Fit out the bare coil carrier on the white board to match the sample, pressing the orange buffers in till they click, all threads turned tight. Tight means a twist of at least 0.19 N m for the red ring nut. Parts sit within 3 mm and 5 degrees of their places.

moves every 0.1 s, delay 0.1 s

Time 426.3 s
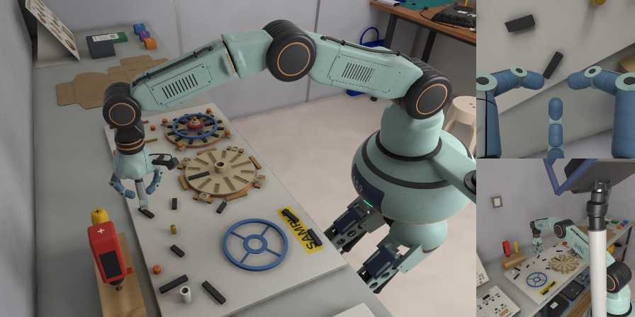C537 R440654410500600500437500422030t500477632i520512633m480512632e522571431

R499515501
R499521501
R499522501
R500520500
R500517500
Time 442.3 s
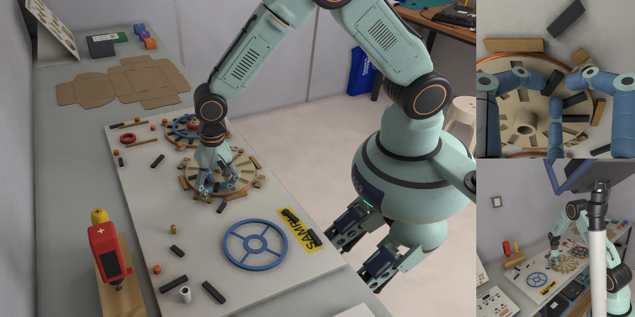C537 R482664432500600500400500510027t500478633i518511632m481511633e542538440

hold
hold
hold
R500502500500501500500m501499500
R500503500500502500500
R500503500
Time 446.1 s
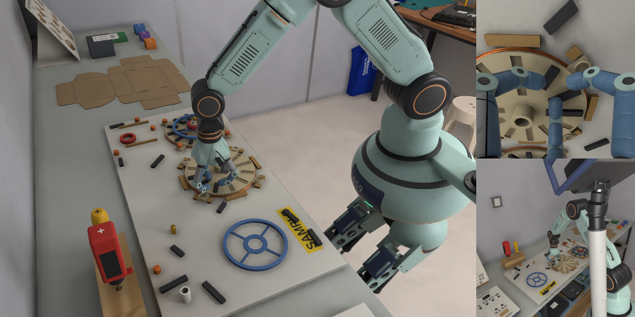C537 R481661431500600500400500505028t500478632i519511633m481511632e542538440

R491483472500481500500
R486488460500480500500
R483493452500480500500
R482497447500480500500
R482499446500480500500
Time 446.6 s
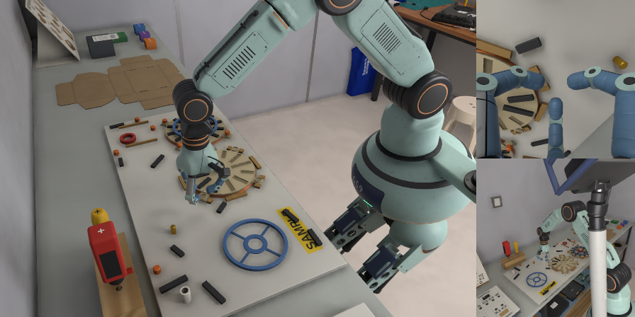C537 R474654412500600501405500470030t500477632i520512633m480512633e542540433

R483500448499479500500
R484501454499480500500
R486501462500480501500
R489500468500480501500
R492500475499485500500
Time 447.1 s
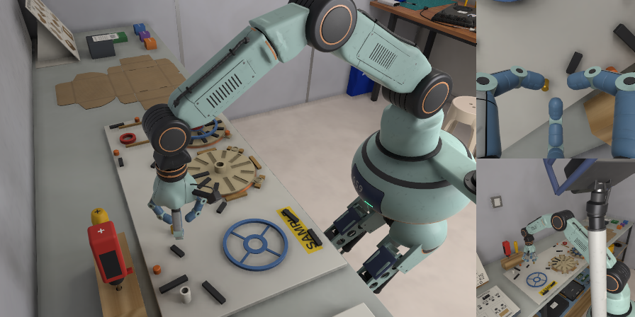C537 R465654387500600501423501436030t500477632i520512633m480512633e536552421

R494500482499490500500
R497500491
hold
hold
R500500500
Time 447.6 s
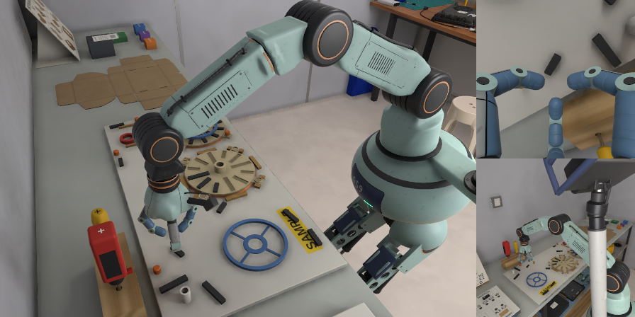C537 R463654380500600500432500427030t500477632i520512633m480512633e534558417

R499501500
R500508500500499500500
R500515500
R501520500
R501522501
R500520501
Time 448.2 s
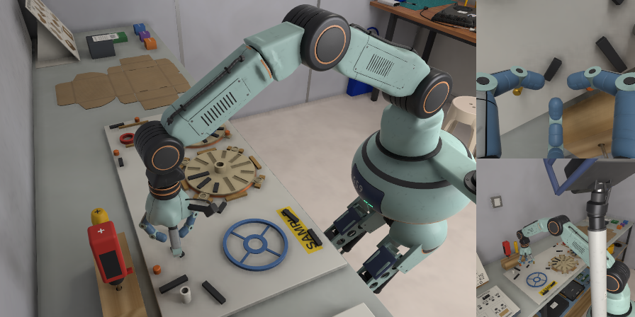C537 R463661380500600500433500426030t500477632i520512633m480512633e532561416

R500517500
R500512500
R500508500
R500505500
R500503500
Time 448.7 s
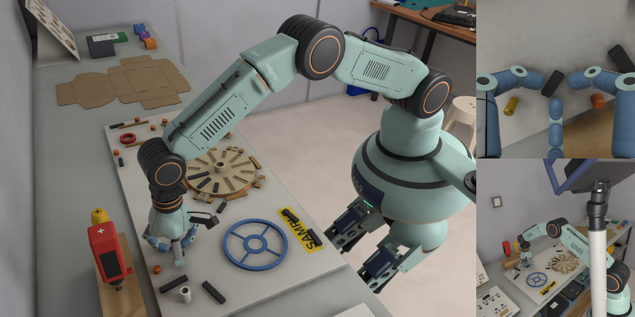C537 R463668381500600500433500426030t500477632i520512633m480512633e531564416

hold
Rt500505500i496497500m504497500
hold
Rt500505500i496497500m504497500
Rt500504500i496497500m504498500
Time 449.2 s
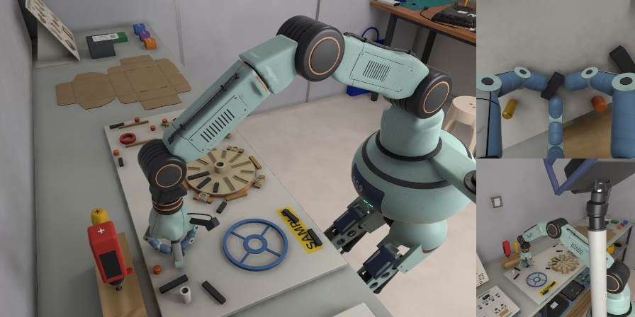C537 R463668381500600500433500426022t500482632i517510633m483510633e531564416

Ri496498500m504498500
Rt500499499i498499499m502499499
R500501500t500500498i497498497m503498497
Rt500501498
Rt500504499i497498499m502498499
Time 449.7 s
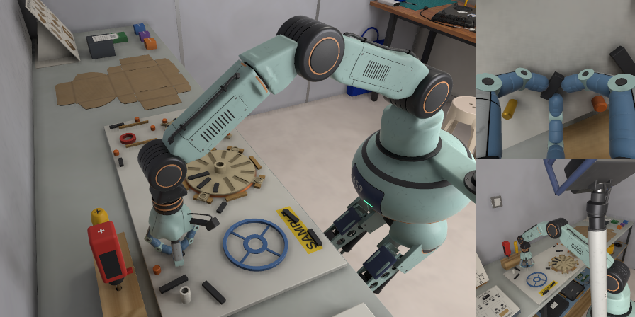C537 R463669381500600500433500426017t500482632i513508632m487508631e531565416

Ri498498500
Ri499498500
R500499500500499500500t500502499m501498499
R500491502499497500500
R500482505498494499500i498498498m502498498
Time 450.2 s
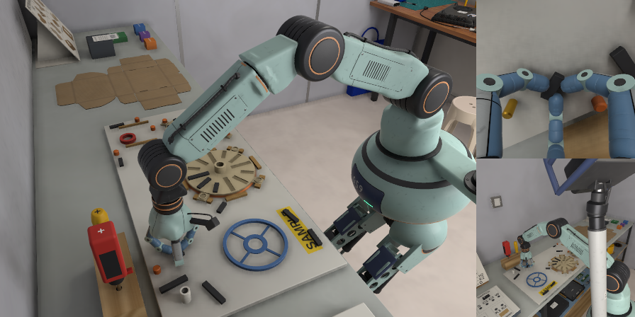C537 R463668381500600500434500425015t500483632i513508632m487508632e531564416

R501478517498491499500
R501478530498489498500
R501483545497489498500
R501489555497489498500
R502495560498488498500
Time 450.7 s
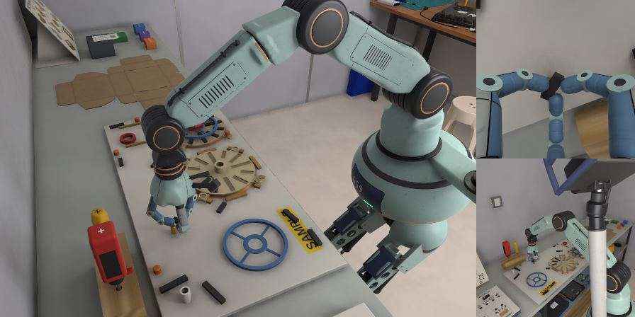C537 R464658396503600495448497415015t500483632i512508631m487508631e533554424

R503498562498488497500
R502500562498489497500
R502500562498489497500
R502500559498488497500
R502500554499488497500
